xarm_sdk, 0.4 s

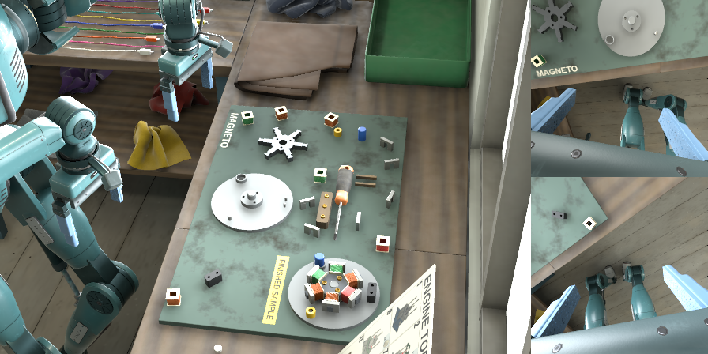R 408 -84 256, 0 0 -100, 0 -100 0, 110. L 353 280 244, 0 0 -100, 0 -100 0, 110. Base. Camera 1256 -827 1301, -41 62 -67, 86 52 -5
right.set_servo_cartesian([407.7, -84.1, 256.5, -180.0, -0.1, 0.0])
right.set_gripper_position(850)
left.set_servo_cartesian([353.2, 279.9, 244.3, 180.0, 0.0, 0.0])
left.set_gripper_position(850)
base.move(0.0, 0.0, 0.0)

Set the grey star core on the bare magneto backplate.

right.set_servo_cartesian([408.1, -84.0, 256.3, -180.0, 0.0, 0.0])
left.set_servo_cartesian([353.6, 279.9, 244.0, 180.0, 0.0, 0.0])
base.move(19.1, 59.4, -8.6)
